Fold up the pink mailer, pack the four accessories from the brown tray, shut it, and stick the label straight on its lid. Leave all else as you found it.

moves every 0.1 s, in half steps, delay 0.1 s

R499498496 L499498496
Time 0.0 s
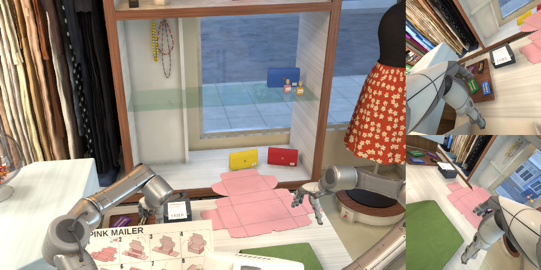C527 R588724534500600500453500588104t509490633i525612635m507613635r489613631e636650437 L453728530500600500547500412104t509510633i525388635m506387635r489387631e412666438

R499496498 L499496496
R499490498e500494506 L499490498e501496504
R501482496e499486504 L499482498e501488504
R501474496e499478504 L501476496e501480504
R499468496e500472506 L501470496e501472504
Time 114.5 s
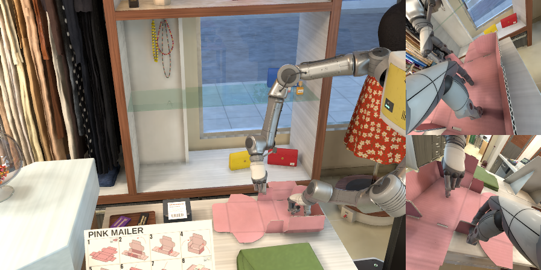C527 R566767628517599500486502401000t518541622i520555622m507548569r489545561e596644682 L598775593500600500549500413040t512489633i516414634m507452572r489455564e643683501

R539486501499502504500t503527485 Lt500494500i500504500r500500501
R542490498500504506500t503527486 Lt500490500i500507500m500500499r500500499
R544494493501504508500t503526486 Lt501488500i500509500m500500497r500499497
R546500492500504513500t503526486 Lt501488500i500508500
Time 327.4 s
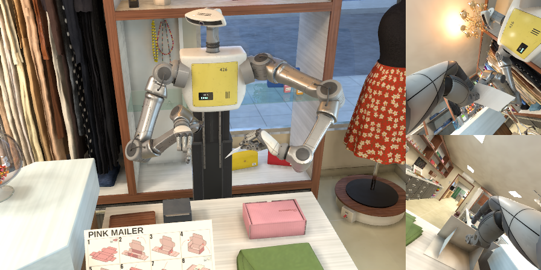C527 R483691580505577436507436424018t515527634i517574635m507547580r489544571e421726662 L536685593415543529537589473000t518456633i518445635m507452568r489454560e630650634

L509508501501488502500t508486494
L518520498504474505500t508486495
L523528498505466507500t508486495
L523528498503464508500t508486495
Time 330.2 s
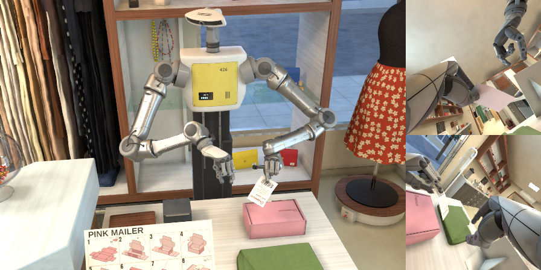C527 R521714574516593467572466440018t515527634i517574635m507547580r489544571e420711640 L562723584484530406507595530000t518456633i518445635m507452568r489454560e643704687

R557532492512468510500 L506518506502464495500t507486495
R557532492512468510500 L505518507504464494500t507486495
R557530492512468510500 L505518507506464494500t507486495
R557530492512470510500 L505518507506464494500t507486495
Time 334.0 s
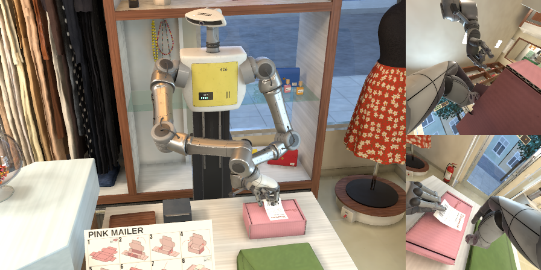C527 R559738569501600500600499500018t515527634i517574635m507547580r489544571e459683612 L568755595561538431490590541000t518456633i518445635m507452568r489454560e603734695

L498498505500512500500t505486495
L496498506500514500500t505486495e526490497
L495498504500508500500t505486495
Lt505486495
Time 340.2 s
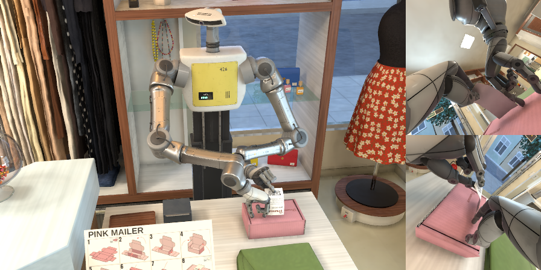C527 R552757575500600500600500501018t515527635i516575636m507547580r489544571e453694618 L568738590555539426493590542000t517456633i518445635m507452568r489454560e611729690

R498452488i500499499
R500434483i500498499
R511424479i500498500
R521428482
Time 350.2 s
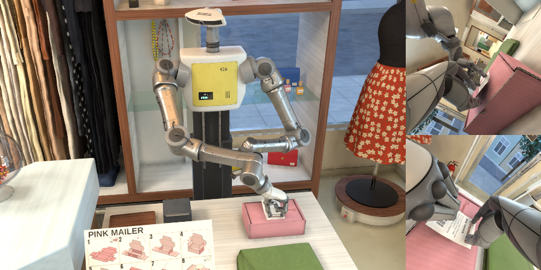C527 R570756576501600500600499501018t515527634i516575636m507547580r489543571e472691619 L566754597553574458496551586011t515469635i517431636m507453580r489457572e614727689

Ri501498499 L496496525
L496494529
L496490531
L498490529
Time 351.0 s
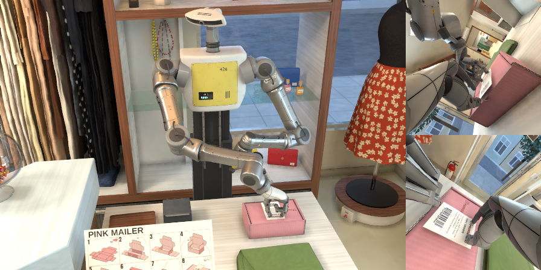C527 R570757576501600500600500501018t515527634i517575635m507547580r489543571e472691619 L566752606553574458496551586011t515469635i517431636m507453580r489457572e615728695

R494496506 L584480521489524500500t499503500i499497500
R494494532 L601474525489532500500t499506500i499493500
R494496555i499500501 L598470524491534499500t499509500i500490500
R492506543t500501500i499501501 L588470519494534500500t498510499i500489499
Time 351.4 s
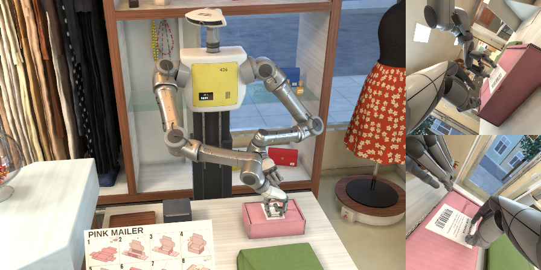C527 R570756578500600500600500501019t514525635i517573635m507547580r489544571e469692619 L580749608546571447509556582015t515471635i516428636m507453580r489457572e636716703

R493516515 L581472511496536501500t498511499i500489499
R496514501 L578474504498536501500t499510500i500491500
R496512501 L580474503500534500500i500494500
R496504501t500502499 L579474501500534500500
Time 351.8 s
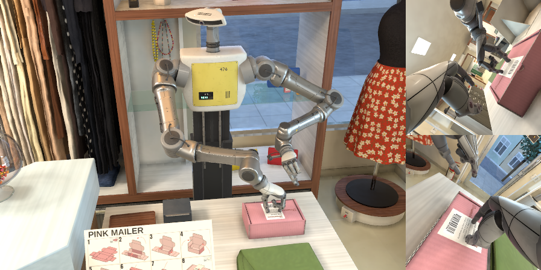C527 R569757583501600499600499501019t514526635i516575636m507547580r489544571e466695620 L598742610529569434530559575034t513484634i516414635m507453580r489457572e658686711

R496496506i500500499 L579472501500536500500
R495494521 L578472504500536500500
R495498538 L570474506500532500500
R494506530t500499500 L541484507502520499500
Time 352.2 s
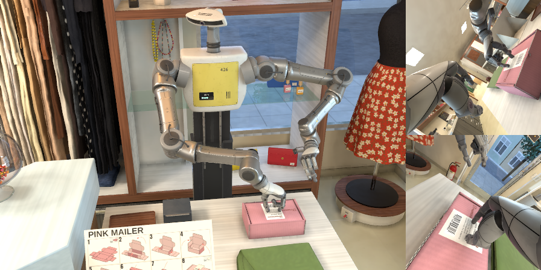C527 R569756585500600500600500501017t515528634i516574635m507547580r489544571e465696620 L615736610510569429549559564039t512487634i516411635m507453580r489457572e666661718

R496514512i500500501 L512494504
R498512501
hold
R496502499t500500501
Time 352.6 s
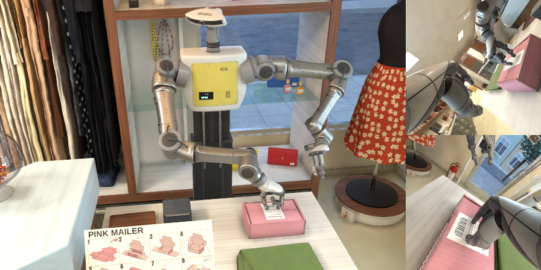C527 R569757589501600499600499501017t515527634i516573635m507547580r489544571e463697621 L621734611504570429555558560039t512487634i516411635m507453580r489457572e666656720

R495494504i500502501
R496494518
R495498534
R495506527
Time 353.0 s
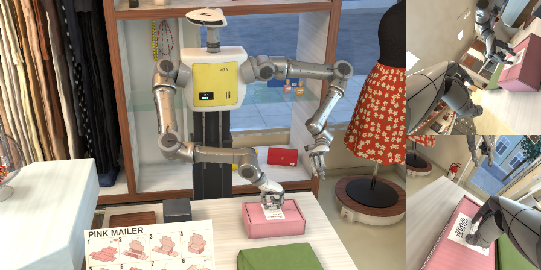C527 R569757590500600500600500501018t515527635i516575636m507547580r489544571e462698621 L621735611504570429555558560039t512487634i516411635m507453580r489457572e666656720

R496514512i500499499
R497514503
R499512503
R499504503
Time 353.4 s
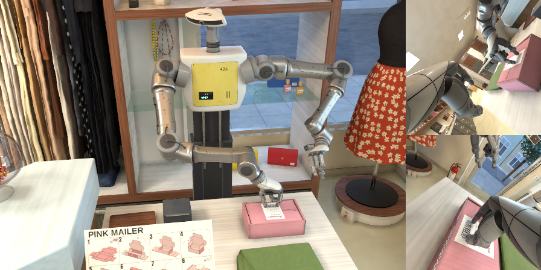C527 R568757593501600499600499501018t515527634i516575635m507547580r489544571e461699622 L621734611504570429555558560039t512487634i516411635m507453580r489457572e666656720

R498496505
R496494518
R494496532
R495506527
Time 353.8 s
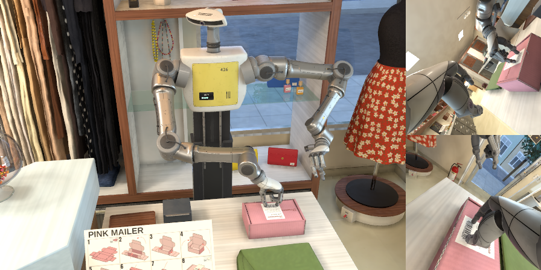C527 R568757594500600500600500501018t515527635i517575635m507547580r489544571e460700622 L621735611504570429555558560039t512487634i516411635m507453580r489457572e666656720

R496514512
R497514503
hold
hold
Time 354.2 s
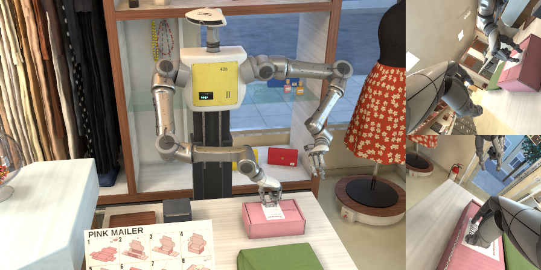C527 R568757598500600499600500501018t515527634i517575635m507547580r489544571e460701623 L621734611504570429555558560039t512487634i516411635m507453580r489457572e666656720

hold
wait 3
L498496501
Ri499501501
Rt500500499
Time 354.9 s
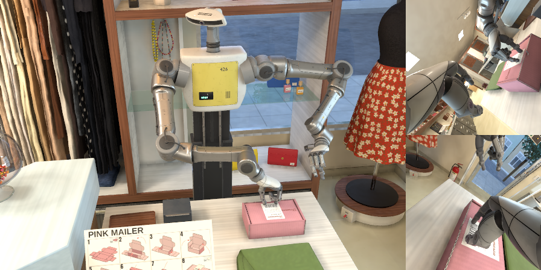C527 R568757598500600499600500501018t515526634i517574635m507547580r489544571e460701623 L621734611504570429555558560039t512487634i516411635m507453580r489457572e666656720

L496498501
R496514501
R496512501t500501500i500499500 L498498501
R496504501t500503500i500495500
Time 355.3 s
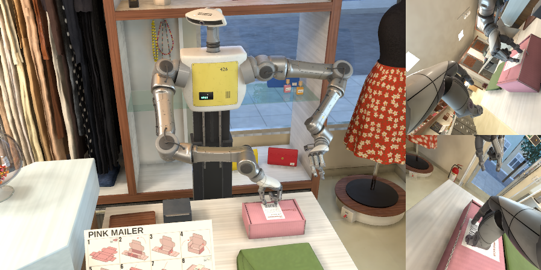C527 R568757598501600500600499501018t515526633i516573635m507547580r489544571e460701624 L620734611504570429555558560039t512487634i516411635m507453580r489457572e666656720

R496494499
R495490498t501503501
R495488498t501503501i501494500
R497490497t501503500
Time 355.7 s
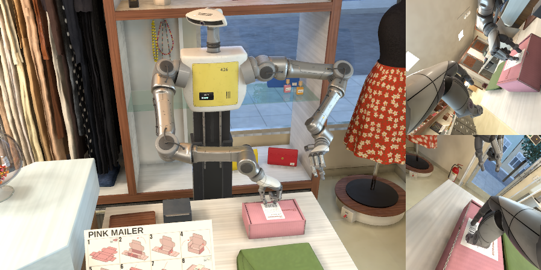C527 R568756597501600500600499501012t515529634i516568635m507547580r489544571e459701623 L621735611504570429555558560039t512487634i516411635m507453580r489457572e666656720

R499494496t501505500i501495500
R499500496t501505500i501495500
R498502494i500495500
R499504496t501504500i500495500
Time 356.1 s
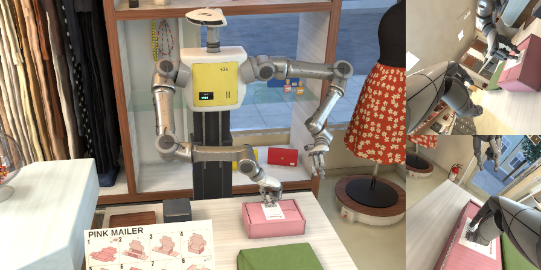C527 R568756596500600500600500501004t516534634i518562636m507547580r489544571e459700623 L621734611504570429555558560039t512487634i516411635m507453580r489457572e666656720

R498504501t501505500i501495500
R497510503i501495500
R497514503t501504500
R497514503t501504500
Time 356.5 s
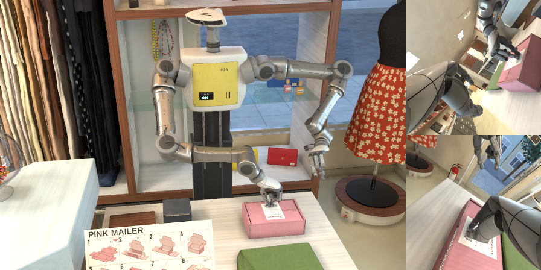C527 R568757595501600500600499501000t517539634i518556636m507547580r489544571e460700623 L621734611504570429555558560039t512487634i516411635m507453580r489457572e666656720

R497512503t501505500
R499504503t501505500
R500494500t501503500i500499500e500492494
R501490485t502517494i503484494m500500499r500500499
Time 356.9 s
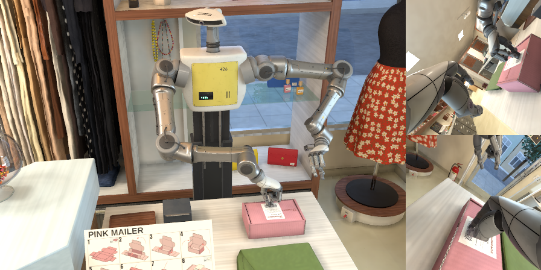C527 R568757595500600500600500501000t517541635i518555635m507547580r489544571e460700623 L621735611504570429555558560039t512487634i516411635m507453580r489457572e666656720

R501490468t504533484i506468483m500500497r500500497
R500494460t505540477i505460474m500500496r500500497
R501500461t502517493i497485493r500500497
R500510477t503514494i501487494m500500497r500500497
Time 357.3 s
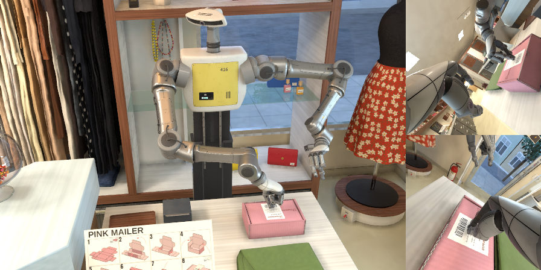C527 R568756588500600500600500501000t517544634i520553635m507547576r489544568e462697620 L621734611504570429555558560039t512487634i516411635m507453580r489457572e666656720

R498516494t503513494i503489495m500500497r500500497
R496512501t503515494i502487494m500500497r500500497
Rt503515493i498487493m500500497r500501497
R499502503t507530484i502471483m500500497r500501497
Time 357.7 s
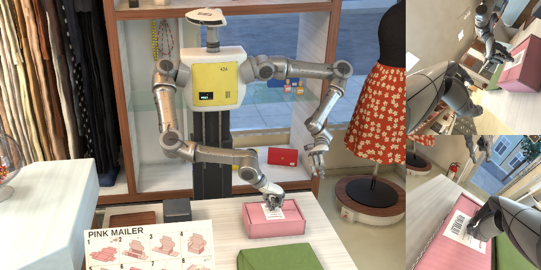C527 R569757586501600500600499501000t518544633i524553635m507547573r489544564e464696620 L620734611504570429555558560039t512487634i516411635m507453580r489457572e666656720

R497492499t508539477i500466477m500500497r500501497
R500486483i498468479m500501497
R502488470i505461473r500501498
R502494463t508538478m500501498r499502499
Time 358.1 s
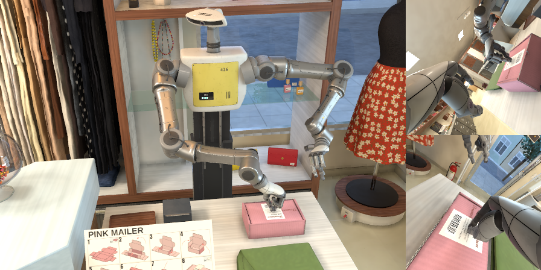C527 R569756583500600500600500501000t518546633i520554635m507548569r489545561e465695619 L621735611504570429555558560039t512487634i516411635m507453580r489457572e666656720

R500500464i508460473m500501499
R498508477
R498516494t505540477i508459473
Rt508535480i508463476m500501499r500501499
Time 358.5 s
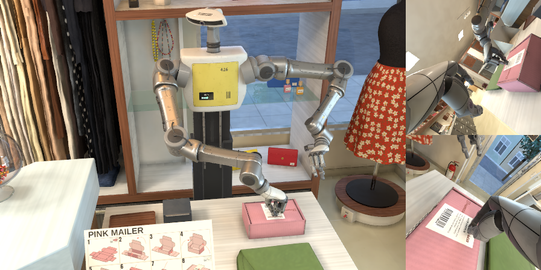C527 R570757576501600500600499501000t518545633i519553635m507549568r488547560e470692618 L621734611504570429555558560039t512487634i516411635m507453580r489457572e666656720

Rt506529485i506471483m500501497r500501498
R496512501t504521490i504479489r500501498
Rt503513494i503488495m500501497r500501498
Rt506527487i506475487m500500501r500500499
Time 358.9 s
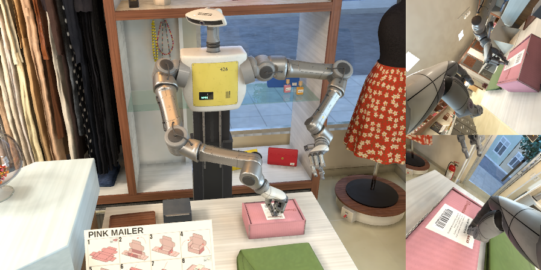C527 R570757577501600500600499501000t517543633i519553634m507550565r489547559e470692619 L621734611504570429555558560039t512487634i516411635m507453580r489457572e666656720

Rt509540477i508462474m500499502r500500501
R495506504t508537479i504463475m500499503
R494484500t505524489i504479488m500499504r500499504
R486458503500502500500t498491500i499511501m500498509r501497507
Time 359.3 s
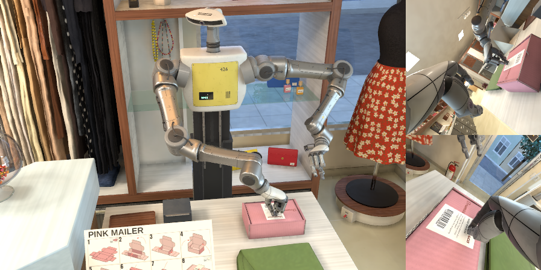C527 R570757577501600500600499501000t517543633i519552634m507549567r489547559e470692619 L621734611504570429555558560039t512487634i516411635m507453580r489457572e666656720

R464442511500504500500t495467501i498538502m500498511r501497510
R435442519500506500500t494464501i498535502m500499509r500497507
R420446525500508500500t496473501i499530500m500500505r500499505
R417450524500510500500t498490499i499511498e409492497
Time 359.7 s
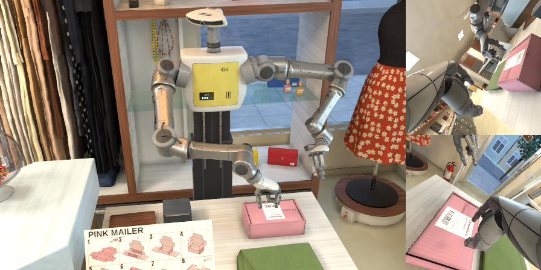C527 R560745579501600499600499497037t512513634i517586637m507547579r489543569e458691616 L621734611504570429555558560039t512487634i516411635m507453580r489457572e666656720

R419452523502510499500t500498500
R421452522503508501500
R419452523503508501500
R419452523503508501500
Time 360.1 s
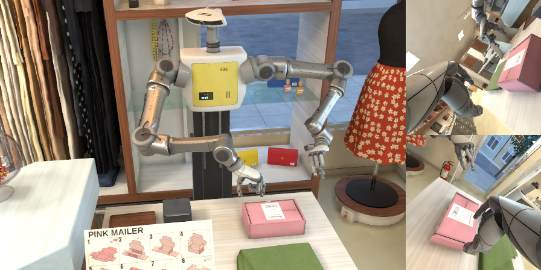C527 R543735583501600499599499490046t512508634i516593635m507547580r489543571e438689617 L621734611504570429555558560039t512487634i516411635m507453580r489457572e666656720

R417450524503508501500
R423456522503508501500
R452472513
hold
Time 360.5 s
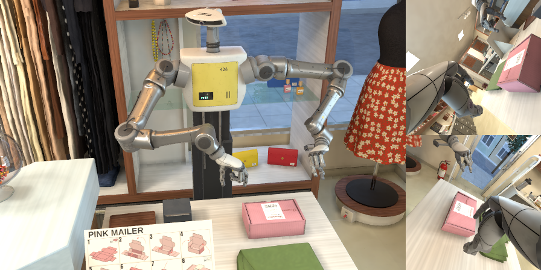C527 R526725587501600499599499484046t512508634i516593635m507547580r489543571e420686620 L620734611504570429555558560039t512487634i516411635m507453580r489457572e666656720

hold
R501500502500500500500
hold
hold
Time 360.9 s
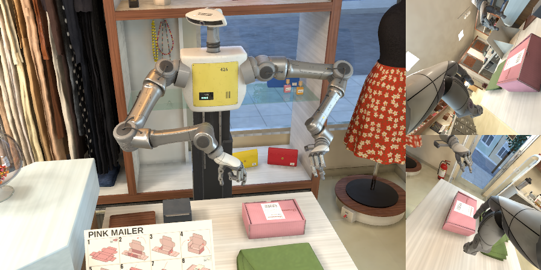C527 R526725588501600500599499484046t512508634i516593635m507547580r489543571e419685620 L621735611504570429555558560039t512487634i516411635m507453580r489457572e666656720

hold
hold
hold
hold
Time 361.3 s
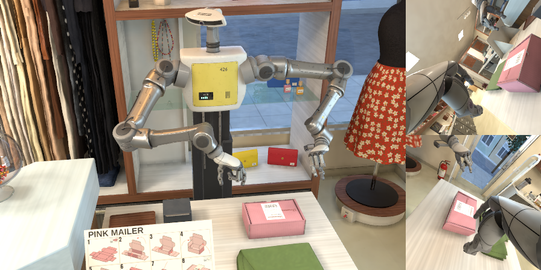C527 R526725588501600500599499484046t512508634i516593635m507547580r489543571e419685620 L621734611504570429555558560039t512487634i516411635m507453580r489457572e666656720

hold
hold
hold
hold
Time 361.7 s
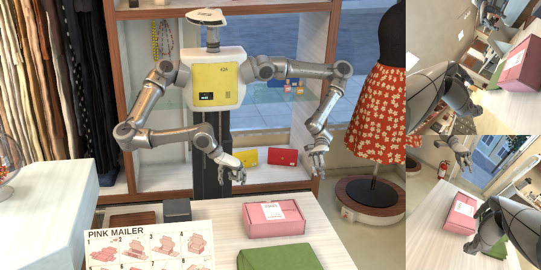C527 R526725588501600500599499484046t512508634i516593635m507547580r489543571e419685620 L621734611504570429555558560039t512487634i516411635m507453580r489457572e666656720

hold
hold
hold
hold
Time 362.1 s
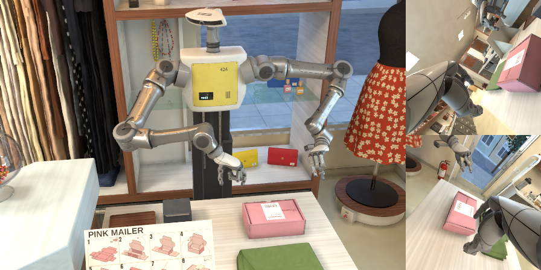C527 R526725588501600500599499484046t512508634i516593635m507547580r489543571e419685620 L621734611504570429555558560039t512487634i516411635m507453580r489457572e666656720

done
